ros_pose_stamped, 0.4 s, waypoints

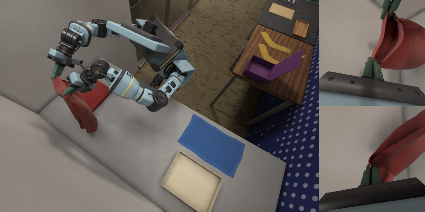R 717 30 1296, 78 44 -45, -47 -7 -88, 3. L 698 163 1306, 88 -18 -45, -46 -6 -88, 4. Base. Camera 547 675 1907, -27 -33 -90, -83 56 4
right_pose: {position: {x: 0.7168, y: 0.0298, z: 1.2955}, orientation: {x: -0.696, y: 0.491, z: -0.227, w: 0.473}}
right_gripper: {position: 0.0034}
left_pose: {position: {x: 0.6977, y: 0.1632, z: 1.3063}, orientation: {x: -0.587, y: 0.615, z: -0.433, w: 0.300}}
left_gripper: {position: 0.0038}
base: {forward: 0.0000, left: 0.0000, turn_left: 0.000}

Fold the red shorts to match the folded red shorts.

right_pose: {position: {x: 0.7164, y: 0.0296, z: 1.2973}, orientation: {x: -0.695, y: 0.491, z: -0.227, w: 0.473}}
right_gripper: {position: 0.0039}
left_pose: {position: {x: 0.6973, y: 0.1630, z: 1.3076}, orientation: {x: -0.586, y: 0.615, z: -0.433, w: 0.300}}
left_gripper: {position: 0.0000}
base: {forward: 0.0001, left: 0.0000, turn_left: 0.000}
